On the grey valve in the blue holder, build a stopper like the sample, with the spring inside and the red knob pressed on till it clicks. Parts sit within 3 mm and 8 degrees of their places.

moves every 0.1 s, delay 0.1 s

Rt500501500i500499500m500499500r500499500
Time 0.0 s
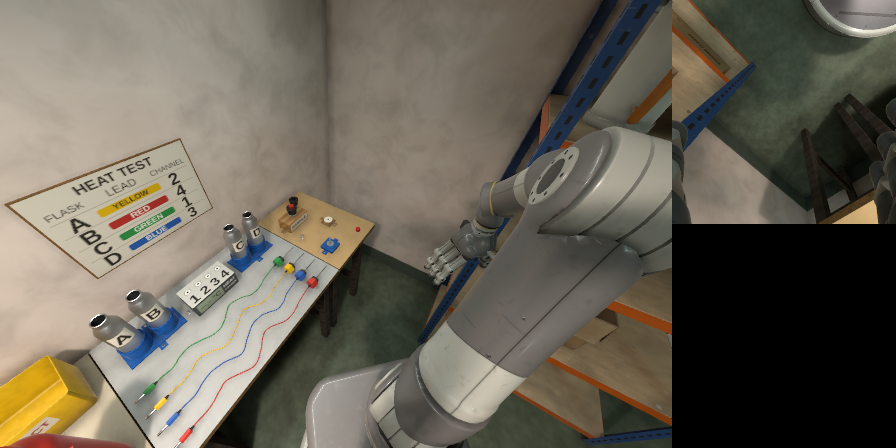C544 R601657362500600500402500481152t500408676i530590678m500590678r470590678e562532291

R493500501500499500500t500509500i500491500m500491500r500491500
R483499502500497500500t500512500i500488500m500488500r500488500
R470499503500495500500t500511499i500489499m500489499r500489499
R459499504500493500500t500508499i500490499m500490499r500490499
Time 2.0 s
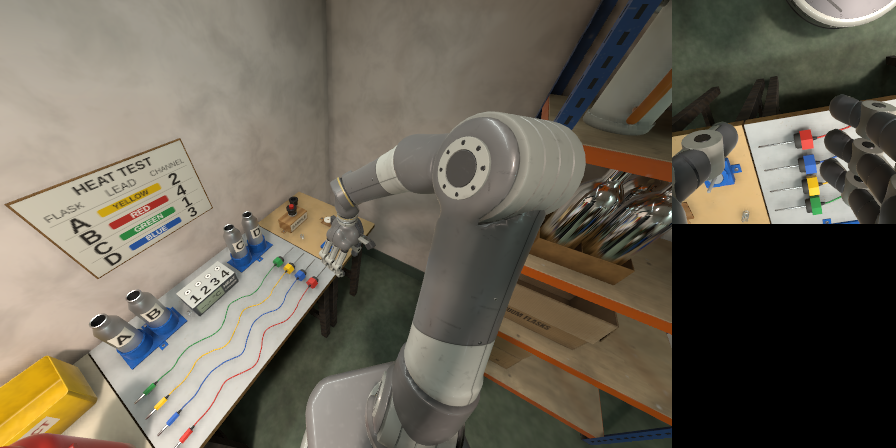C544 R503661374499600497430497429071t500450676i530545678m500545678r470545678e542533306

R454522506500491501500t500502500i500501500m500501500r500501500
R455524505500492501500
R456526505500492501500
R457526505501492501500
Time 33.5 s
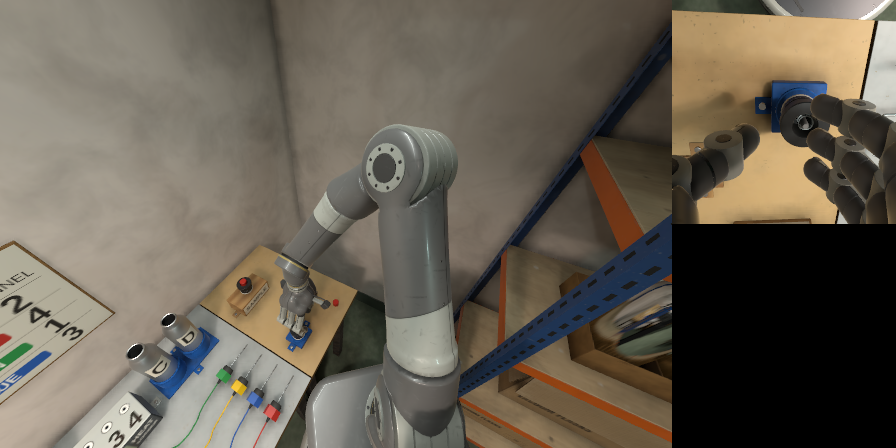C544 R476691342497600494450494414039t500468675i530529678m500529678r470529678e529541320

R538511534501506500500
R536519534501504499500
R533525531501503499500
R529527526501503499500
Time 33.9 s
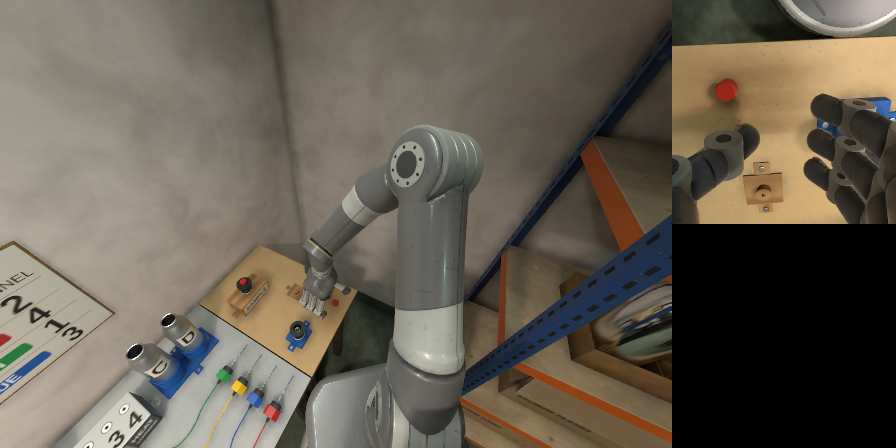C544 R492697357497600495443494418039t500468675i530529678m500529678r470529678e537546328

R522523520
R514517513501501500500
R507509506501501500500
hold
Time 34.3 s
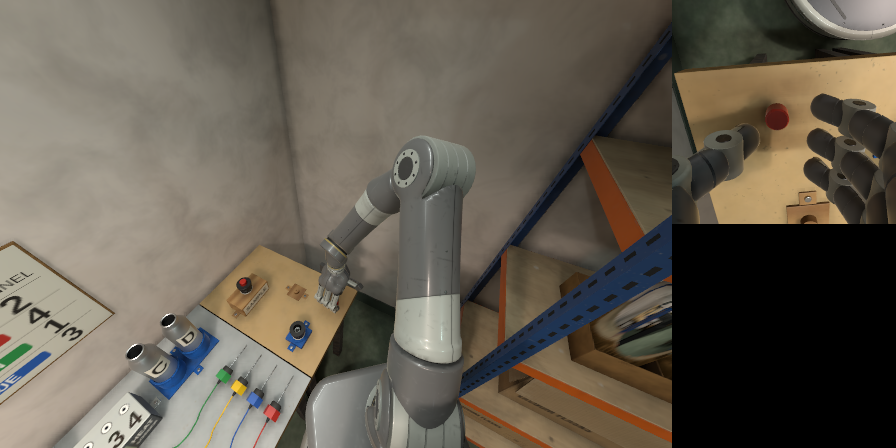C544 R501706364497600495441495419039t500468675i530529678m500529678r470529678e540552334

hold
hold
R500509501t500499500i500501500m500499499r500499499
R500517501t500502499i500499500m500498499r500497499
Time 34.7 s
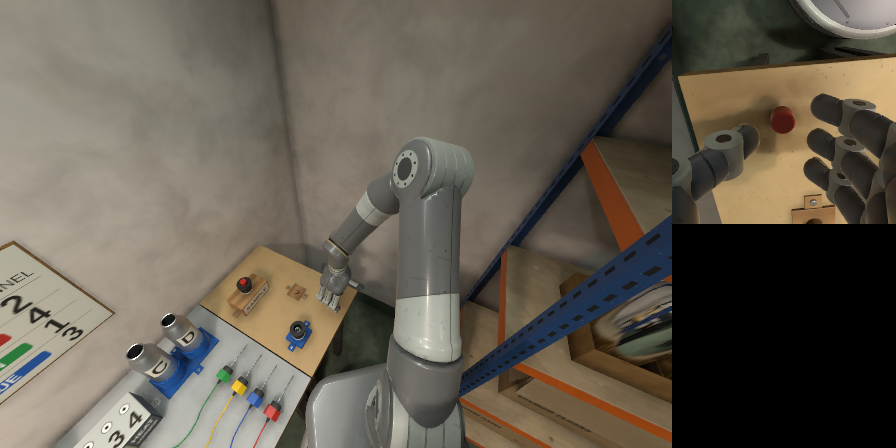C544 R501707365497600496441495419039t500468675i530529678m500529678r470529678e539553335

R499519501t500502500m500499500r500499500
R500515500i500499500m500499500r500499500
R500508499t500504500i500498500m500498500r500498500
hold
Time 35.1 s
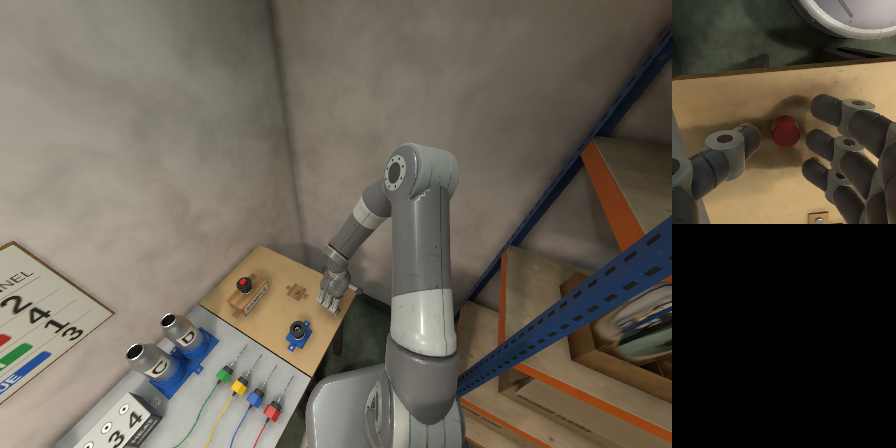C544 R501714365497600496441495419035t500469675i530529678m500528678r470528678e537557339

Rt500499500i500500501m500501500r500501500
Ri500501500
Rt500503500i500496500m500497500r500496500
Rt500509501i500495500m500490500
Ri500495500
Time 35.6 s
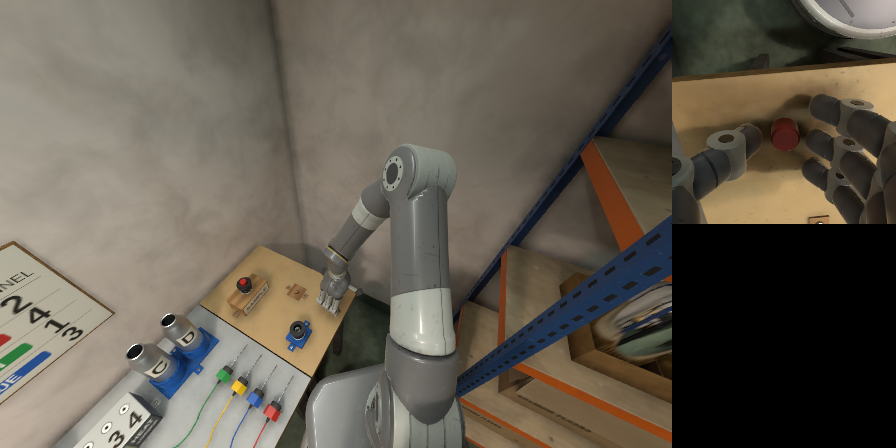C544 R501714365497600496441495419031t500472675i530526678m500526678r470526678e536557339

Rt500504500i500495500m500496500r500495500
Rt500500499i500495500m500501500
Rt500501499i500499500m500499500r500499500
Rt500505499m500497499
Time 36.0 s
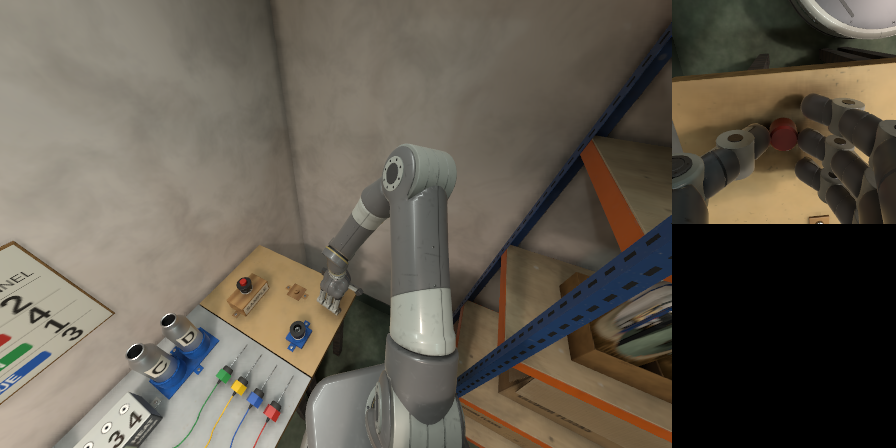C544 R501714365497600496441495419023t500476676i530520678m500522678r470520678e536557339

Rt500508498i500499499m500495499r500499499
R500499500t500510497i500497499m500494498r500498499
R500493500t500508498m500493498r500498499
R498485498m500492497
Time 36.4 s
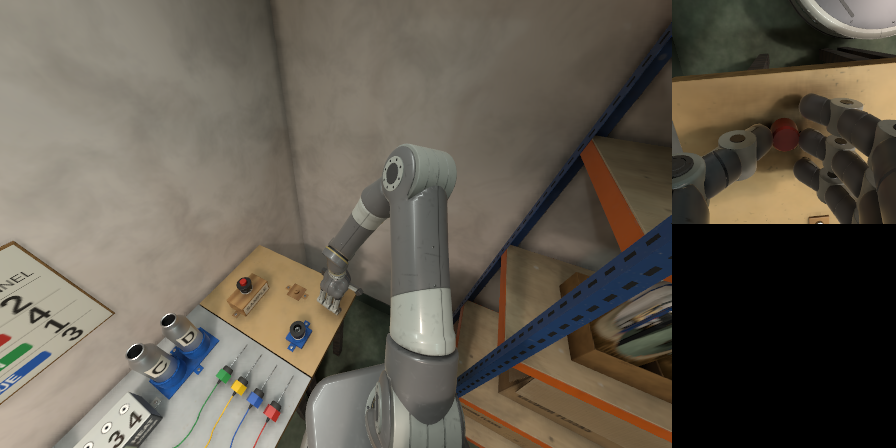C544 R501714365497600496441495419020t500480675i530519677m500523679r470520677e537556338

R491475492m500490497
R483469484r500498500
R474469476
R467474469
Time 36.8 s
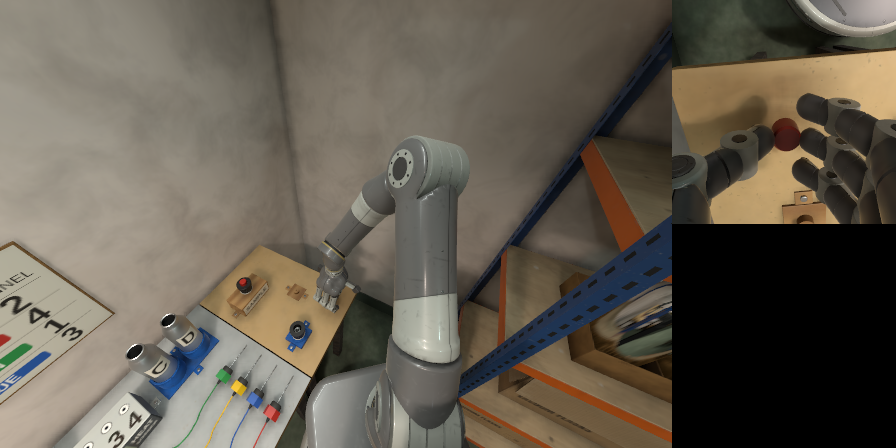C544 R496702360497600497441496419019t500480675i530518677m500523679r470518677e535547329

R463479466
R462483465
R463485466
R465487467
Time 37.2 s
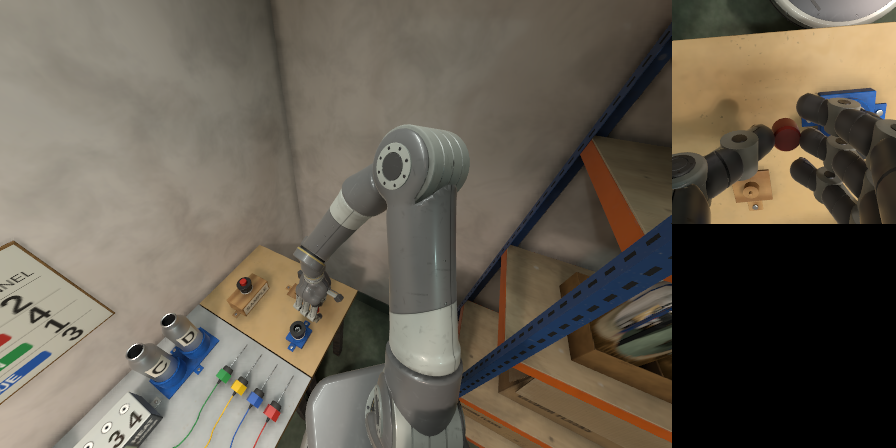C544 R479693345498600497441496419019t500480675i530518677m500523679r470517677e526540319

R472490474
R480492482
R490496491
hold
